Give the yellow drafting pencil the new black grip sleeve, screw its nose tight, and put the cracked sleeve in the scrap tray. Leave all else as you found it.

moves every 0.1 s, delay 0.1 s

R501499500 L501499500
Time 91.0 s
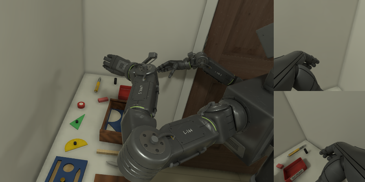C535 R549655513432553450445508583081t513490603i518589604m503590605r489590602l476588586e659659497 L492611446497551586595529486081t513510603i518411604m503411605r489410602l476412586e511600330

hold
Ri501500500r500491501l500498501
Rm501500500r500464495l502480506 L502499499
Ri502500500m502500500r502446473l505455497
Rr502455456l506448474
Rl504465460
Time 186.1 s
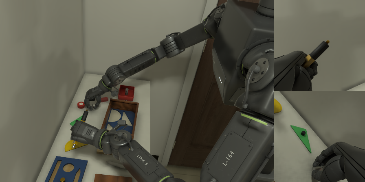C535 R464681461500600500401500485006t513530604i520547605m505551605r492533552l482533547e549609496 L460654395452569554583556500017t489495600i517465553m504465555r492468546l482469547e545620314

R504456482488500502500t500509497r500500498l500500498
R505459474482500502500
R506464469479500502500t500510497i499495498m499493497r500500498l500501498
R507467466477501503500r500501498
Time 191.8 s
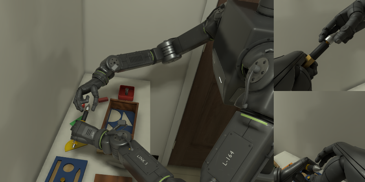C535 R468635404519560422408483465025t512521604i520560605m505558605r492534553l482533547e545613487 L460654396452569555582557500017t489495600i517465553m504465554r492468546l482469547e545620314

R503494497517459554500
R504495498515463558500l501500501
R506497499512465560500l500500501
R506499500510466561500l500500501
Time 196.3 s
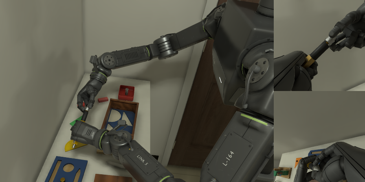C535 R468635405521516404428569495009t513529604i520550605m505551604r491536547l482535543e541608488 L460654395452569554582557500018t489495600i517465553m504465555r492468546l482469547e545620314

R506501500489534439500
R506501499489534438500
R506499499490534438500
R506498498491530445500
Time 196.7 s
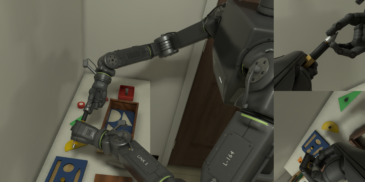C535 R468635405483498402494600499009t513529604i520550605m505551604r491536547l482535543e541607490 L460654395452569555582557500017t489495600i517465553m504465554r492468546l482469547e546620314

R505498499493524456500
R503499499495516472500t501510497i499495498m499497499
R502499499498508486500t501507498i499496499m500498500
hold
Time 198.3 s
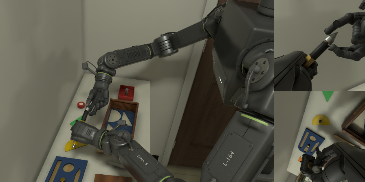C535 R468635405479498402501600498021t512523604i520556605m506556604r491535548l482535543e541607490 L460654395452569555582557500017t489495600i517465553m504465554r492468546l482469547e545620314

R496497500510466561500r500499505l500499502
R497497500510466562500l501499503
R498496499510466562500
R498496499511466562500r500500502
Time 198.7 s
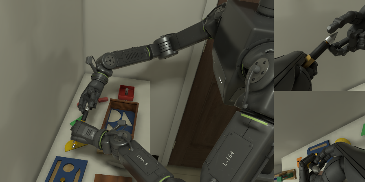C535 R468635405519513403432574496024t512521604i520558605m505558605r491534554l482533547e541608488 L460654395452569555582557500017t489494600i517465553m504465554r492468546l482469547e545620314

R499495498511466561500l500500502
R500495498510466561500e496501492
R501495498510466562500
R502495498510466562500
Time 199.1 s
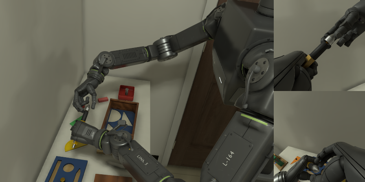C535 R468635405534549420406512467024t512521604i520558605m505558605r491533555l482532550e540610486 L460654395452569555582557500017t489495600i517465553m504465554r492468546l482469547e545620314

R504496497510466562500
R505496498510466561500
R505497498510466561500
R505498498511466561500
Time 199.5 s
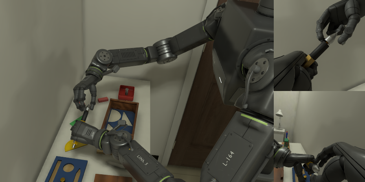C535 R468635404513579441441458431024t512521604i520558605m505558605r491533555l482532550e539611483 L460654395452569555582557500017t489495600i517465553m504465554r492468546l482469547e545620314

R506498499511466562500e498500497
R506499499511465562500e499499499
R506500500510465562500e500500501
R505502501510465561500
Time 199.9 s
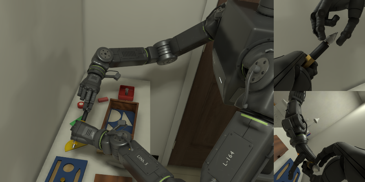C535 R468634404472583452512453412024t512521604i520558605m505558605r491533555l482532550e540612482 L460654395452569555582557500017t489495600i517465553m504465554r492468546l482469547e545620314

R505503501510466561500
R505503502511466561500
R504503502511466561500
R503503502509469554500
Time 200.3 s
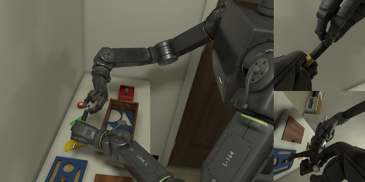C535 R469635404440556443568499427024t512521604i520558605m505558605r491533555l482532550e541612482 L460654395452569555582557500017t489495600i517465553m504465554r492468546l482469547e545620314

R502502501507475543500
R501501501505484529500
R501500501503492515500
hold
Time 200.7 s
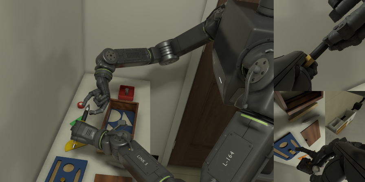C535 R469635404436532430576542450024t512521604i520558605m505558605r491533555l482532550e542613484 L460654395452569555582557500017t489494600i517465553m504465554r492468546l482469547e545620314

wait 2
Rt501502500i500497500m500497500
R500499500500501499500t501504500i500496500m500495500
Ri500496500
R501499500499501498500t500503500i500496500m500495500
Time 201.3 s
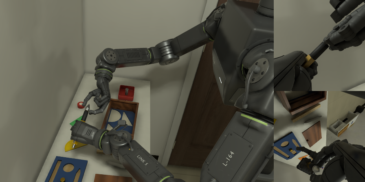C535 R469635404436531430575544451021t513522604i520556605m505555605r491533555l482532550e542613484 L460654395452569555582557500017t489495600i517465553m504465554r492468546l482469547e545620314

R501499500498504492500t500503500i500496500m500495500
R501499499497509484500i500496500m499500500
R501497499495518468500t500503500m500501499e495497498
R500496498492526453500t500501500i499499500m500497499
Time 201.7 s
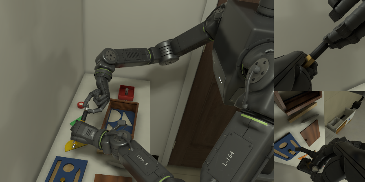C535 R469635404436535432576535446014t513526604i521551605m505552606r491533555l482532550e542613483 L460654395453569555583557500017t489495600i517465553m504465555r492468546l482469547e545620314

R499495498490532444500t501507498i499497499m500494498r500501499l500501499
R498495498490534440500t501512496i498494498m500491497r500500497l501500498
R497496499490534439500t501513496
R496497499490534439500i499493498m500491497r500500498l501500498
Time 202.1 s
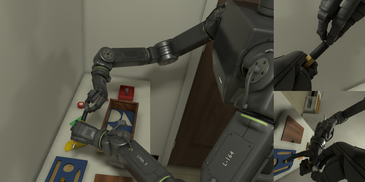C535 R468635404446566447557483420011t513527604i520550605m505552605r492534554l482533549e540612482 L460654395453569555583556500017t489495600i517465553m504465555r492468546l482469547e545620314

R496498500489534439500t501511497i499494498m499493498r500500498l501500498e496497498
R496498500489535439500t501509497m499495499r500500498
R496500501490535439500t501511496m499495498r500500498l500500498
R497501501490534439500t502512496i499494498m500494498r500500498l500500498
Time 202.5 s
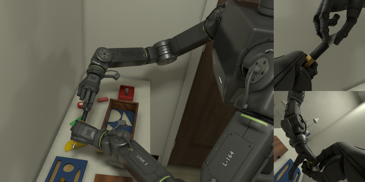C535 R468635404484585450492449414009t512528604i520550605m505549605r492534552l483533546e539611481 L460654395453569555583556500017t489494600i517465553m504465555r492468546l482469547e545620314

R497502502490534440500r500500498
R498503502490534440500r500500498l500501498
R498503503490535439500r500501498e500496509
R500504503490535439500
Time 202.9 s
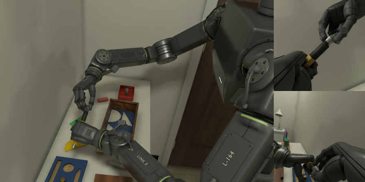C535 R468635404522574436427469439009t513528604i520549605m505549605r492533549l482533544e539611482 L460654395452569555582557500017t489495600i517465553m504465555r492468546l482469547e545620314

R501504503489535439500
R502504502489534439500
R503504502489534439500
R503503501490534439500e500494508
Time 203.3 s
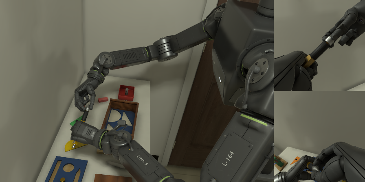C535 R468635405533539414407529477009t513528604i520549605m505549605r492534548l482534543e540610486 L460654395452569555582557500017t489495600i517465553m504465554r492468546l482469547e545621314

R504503501490534439500
R505502501490534439500t500513496r500501499l500501499
R506502501490534438500
R506501499490534438500
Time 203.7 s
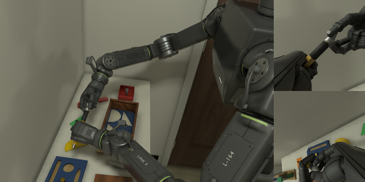C535 R468636405510506401447585500009t513528604i520549605m505549605r492534548l482534543e541608489 L460654395452569555582557500017t489494600i517465553m504465554r492468546l482469547e545621314

R506500499490534439500e497497501
R506498498490533441500e497496500
R505498498492528450500e497497499
R504498498493521461500e497498498
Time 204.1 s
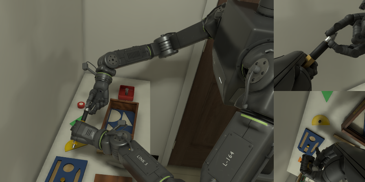C535 R469636404468499405519598493008t512528604i520549605m505549605r492535547l482535543e541608490 L460654395452569555582557500017t489495600i517465553m504465554r492468546l482469547e545620314

R502499499496513477500e498500498
hold
R501499500t501511497i499496499m500496498r499501499
Rt501508497i499497499m500497498
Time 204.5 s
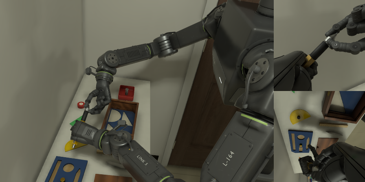C535 R469636404451507413549585479008t512528604i520549605m505549605r492535547l482535543e540607489 L460654395453569555582557500017t489494600i517465553m504465555r492468546l482469547e545620314

hold
Rt501506498i499498499m500497499
Rt500502500i500499500m500499500
R501499500500499502500t500500501i500501500m500500501
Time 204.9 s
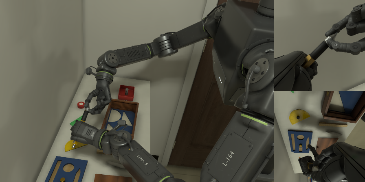C535 R469636404451507413549585479009t512527604i520549605m505549605r491536547l482535542e540607489 L460654395453569555582557500017t489495600i517465553m504465554r492468546l482469547e545620314

R500499500501496508500t500499500m500501500
R500500500503491516500t500499500i500502500m500502500
R498501501505482532500t500498500i500503500m500503500
R497501501508474547500t500495500i500507500m500508500r500500501l500500501
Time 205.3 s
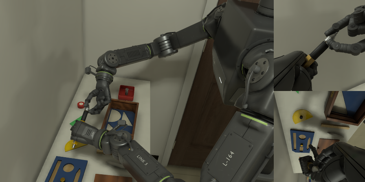C535 R469635404455504411542589483012t512526604i520551605m505550605r491536547l482535542e540607489 L460654395453569555582557500017t489495600i517465553m504465555r492468546l482469547e545620314

R496500502509468557500t500495500m500510500r500499503l500499503
R496499501510467560500m500510501r500498506l500498505
R497499500511466561500m500505501r500500504l500499503e499500498
R497498500511466562500m500499500r500500502
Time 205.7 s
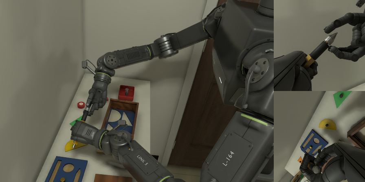C535 R468635405489498401484599500025t512521604i520557605m505559605r491535550l482534545e541608489 L460654395453569555582557500017t489494600i517465553m504465554r492468546l482469547e545620314

R497497500511466562500r500500502l501500501
R498496499510466561500
R498495499510466561500
R500495498510466561500r500500502l500500501
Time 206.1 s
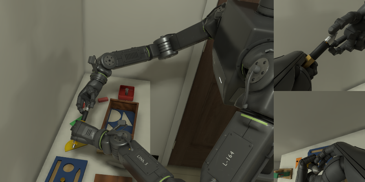C535 R468635405525520405421561492025t512520604i520558605m505559605r491534553l482533547e540609487 L460654395452569555582557500017t489495600i517465553m504465554r492468546l482469547e545620314

R500495498510466562500l500500501
R502495498510466562500l500500501
R503495498511466562500r500500501l500500501e497501492
R504496498511466562500l500500501e497501493
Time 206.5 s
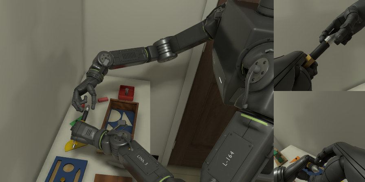C535 R468635404532557425409497459025t512520604i520558605m505558605r491534554l482533548e540610484 L460654395452569555582557500017t489494600i517465553m504465554r492468546l482469547e545620314

R505496498510466561500e497501493
R505497498510465561500l501500501e498502494
R506498499510465561500
R506498500511466562500
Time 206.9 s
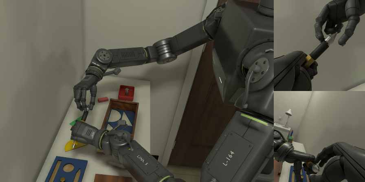C535 R468635404505583445455452424025t512520604i520558605m505558605r491534555l482533549e539611482 L460654395452569555582557500017t489495600i517465553m504465554r492468546l482469547e545620314

R506499500510466562500
R506500500510466561500
R505502501511465561500
R505503501511465561500
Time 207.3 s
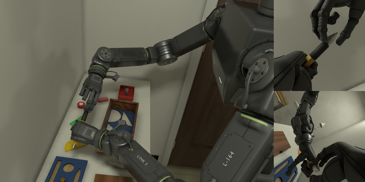C535 R468634404463579451528459413025t512520604i520558605m505558605r491534555l482533550e540612482 L460654395452569555582557500017t489495600i517465553m504465554r492468546l482469547e545621314

R504503502511465561500e502498506
R503503502510467559500e502498507
R502503503508472550500
R502502502506478538500
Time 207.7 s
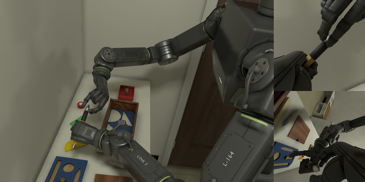C535 R469635405437548440574513434025t512520604i520558605m505558605r491534555l482533550e541612483 L460654395452569555582557500017t489494600i517465553m504465554r492468546l482469547e545620314

R501500501504487523500
R501500500
hold
hold
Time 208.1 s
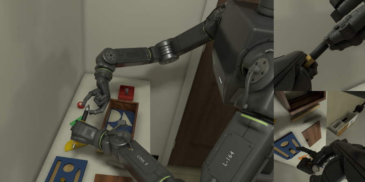C535 R469635405436531429575544451025t512520604i520558605m505558605r491534555l482533550e542612484 L460654395452569555582557500017t489495600i517465553m504465554r492468546l482469547e545621314

hold
R501499501t501503500i500498500m500498500
R501498501500501499500t501505500i500495500m500496500
Rm500496500
R501499500499502498500t500504500i500495500m500496500
R501499500498504492500t500504500i500495500m500496500
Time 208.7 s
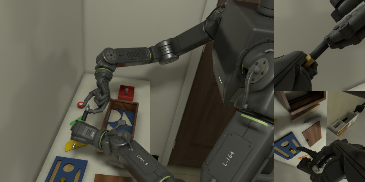C535 R469635405436531430575543450017t513524604i520553605m505555605r491534555l482533550e542612485 L460654395452569555582557500017t489495600i517465553m504465554r492468546l482469547e545621314

R501498499497509484500t500504500m500496500
R501497499495518468500t500501500i499499500m501500500
R500496498492526454500t500505498i499498499m500498499r500500499l500500499
R499495498490532444500t501510497i499496498m500496498r500500497l500500498
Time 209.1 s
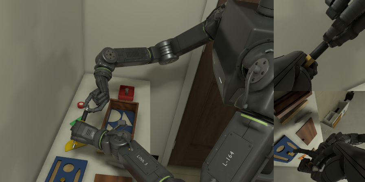C535 R469635405436544438575520437012t513527605i520551606m505553605r491534555l482533550e542612484 L460654395453569555583557500017t489495600i517465553m504465554r492468546l482469547e545620314

R498495498489533440500t501513495i499494497m499494497
R497495499489534439500t501511496l501500498e494497496
R497496499489534439500t501511496i499493498m500493497r500500498l501500498e495496498
R496497500490534439500m500492497r500500498
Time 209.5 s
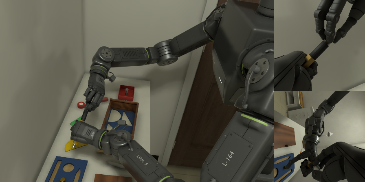C535 R468634404458576451537464414008t513530603i520550604m505552605r491534552l482533547e540612482 L460654395453569555583556500017t489495600i517464553m504465554r492468546l482469547e545620314

R496498501490534439500r500500498l500500498 Lt498500500i500500501m501502499r500500506l501500498
R496499501490535439500i498494498r500500498l500500498 Li501501501m501504498r500500509l501499497
R496500502490535439500 Lt499500500m501504497r500500509
R497502502489535440500r500501498l500501498 Lm500503497r500499508l501497496
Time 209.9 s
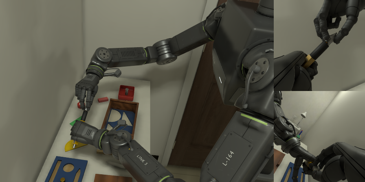C535 R468634405500585447465451421008t512530603i520549605m505552605r492534550l482533545e539611482 L460654395453569555583556500016t487495600i518465554m505468554r492469552l482470546e545620314

R498503503489535440500e500497507 Li500500498m500500499r500499500
R499503503489534439500 Lm499498501r500500495
R499503503490534439500t502512496m500493497r500501498l500501499
R500504503490534439500
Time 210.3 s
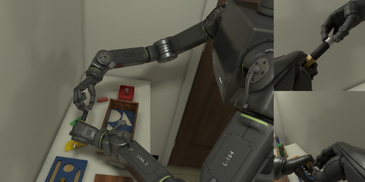C535 R468635405530562428412489453008t512530603i520549605m505552605r492535549l482534544e540610484 L460654395453569555582557500015t487494600i518465553m505468552r492468553l483470545e545620314

R501504503490535439500 Lt501500500i499499500m500498501r500500496l499498501
R503504502490535439500e501495509 Li499498500m500497502r499499495l498497502
R504503502490535439500e501495509 Lm500496502r499499494l498496503
R505503502489534439500e500496507 Li499497499r499498494l498495501
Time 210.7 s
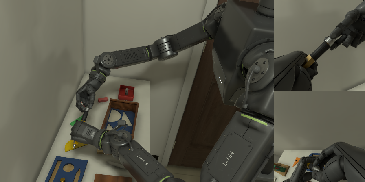C535 R468635405528525407416553489008t512530603i520549605m505552605r492536547l482535543e541609487 L460654395452569554582557500017t488495600i517465554m504466554r492469549l481469547e545620314

R505502501489534439500 Li500498498m501498499r500497496l499496499
R506502500490534439500 Lm501500497r500498500l501497497
R506500500490534439500
R506500499490534439500
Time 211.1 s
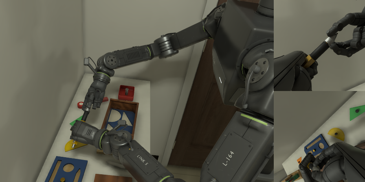C535 R468635405494500400473596502008t512529604i520549605m505552605r492536547l482535543e541608489 L460654395452569554582557500017t488494600i517464554m505465554r491467546l481468548e545621314

R506499499490533440500
R505498499491528449500e497497499
R504498499493522462500
R503499499496513478500t503509497i499496499m499494497
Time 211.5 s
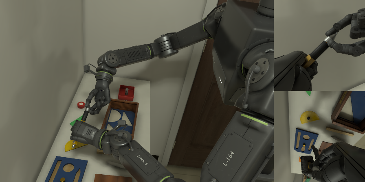C535 R469635405457503410538591485008t512529604i520549605m505552605r492536547l482535543e541608489 L460654395452569555582557500018t488495600i517464554m505465554r491467546l482468548e545620314

Rt503507498i499497499m500495498
R502499500500501497500
Ri499496499m500495498
Rt501508498r500501500
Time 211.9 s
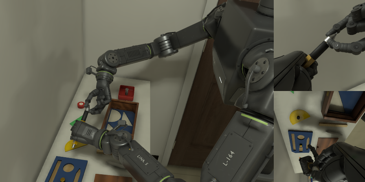C535 R469635405451507413549585479009t513529604i520550605m505551605r492536547l482535543e541607490 L460654395452569555582557500017t488494600i517464554m505465554r491467546l482468548e546620314

Rt501506498i500497499m500496498
Rt500502500i500499500m500499500r499500500
R501499500500499502500t501500500i500501500m500501500r500499500
R501500500501496508500t500499500i500502500m500502500
R500500501502491516500t500498500i500503500m500502500
R499501501505482532500t500498500i500503500m500503500
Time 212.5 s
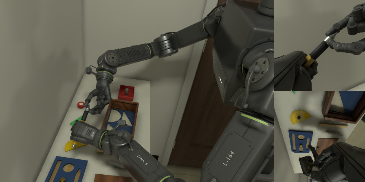C535 R469635405452506412547586481012t513527604i520550605m505552605r492535547l482535543e541607490 L460654395452569555582557500018t488495600i517464554m505465554r491467546l482468548e546620314

R497501501508474547500t500495500i500506500m500505500r500500501l500499501
R496500501510468557500t500495500r500498502
R496499501511466560500i500504500r500499505l500499504
R496498501511466561500r500499504
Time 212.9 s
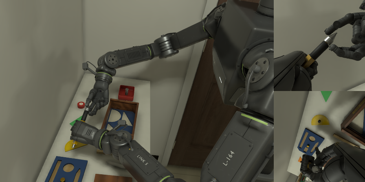C535 R468635405478498402502600497021t513523604i520556605m505557605r492535548l482534543e541608489 L460654395452569555582557500017t488494600i517464554m505465554r491467546l482468548e546620314

R497497500510466561500i500501500e498501497
R497497500510466561500r500500502l501499503
R498496499510466562500
R498496499510466562500r500500502l501499502
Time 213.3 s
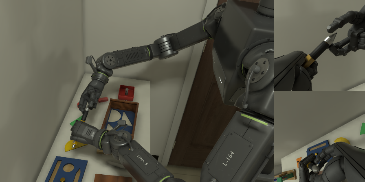C535 R468635405518512402434575497024t513521604i520558605m505558605r492534552l482533547e541609488 L460654395452569555582557500018t488495600i517464554m505465554r491467546l482468548e545620314

R499495498511466562500r500500502l500500502
R501495497511466561500
R502495497511466561500
R503496497510466561500r500500501
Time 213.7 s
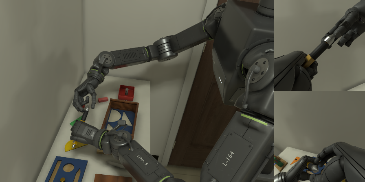C535 R468635405534548419406513469024t513521604i520558605m505558605r492534555l482533550e540610485 L460654395452569555582557500017t488494600i517464554m505465554r491467546l482468548e545620314

R503496498510466562500e497501492
R505496498510465562500e497501494
R505497498511465562500e498501495
R506498499511466561500e499502495
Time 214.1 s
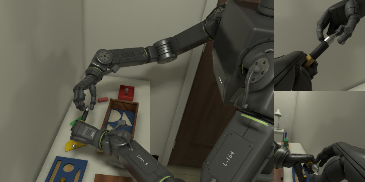C535 R468635404514579441440459431024t513521604i520558605m505558605r492534556l482533550e539611483 L460654395452569555582557500018t488495600i517464554m505465554r491467546l482468548e545620314

R506499499510466561500e500501497
R506500500510465561500
R506501500511465561500
R505502501511466561500
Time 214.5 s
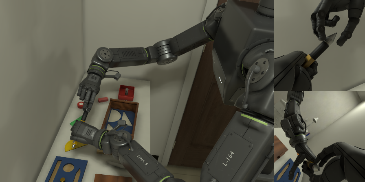C535 R468635404473583451510452413024t513521604i520558605m505558605r492534556l482533550e540612482 L460654395452569555582557500017t488494600i517464554m505465554r491467546l482468548e545620314

R505502501511466561500
R504503502510465561500
R503503502510466559500
R502503502509471550500
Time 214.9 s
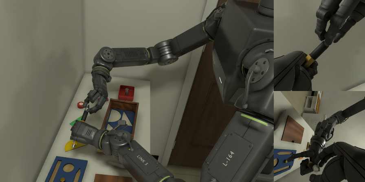C535 R469635404440557444567497426024t513521604i520558605m505558605r492534556l482533550e541612482 L460654395452569555582557500018t488495600i517464554m505465554r491467546l482468548e545620314

R502502501507479538500
R502501501504487523500
hold
hold
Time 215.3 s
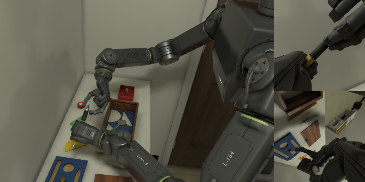C535 R469635404436532430576541449024t513521604i520558605m505558605r492534556l482533550e542613484 L460654395452569555582557500017t488494600i517464554m505465554r491467546l482468548e545620314

hold
hold
R500499500500501500500t500502500i500498500m500497500
R500498500500501499500t500504500i500496500m500495500
R501498500500501499500t500504500i500496500
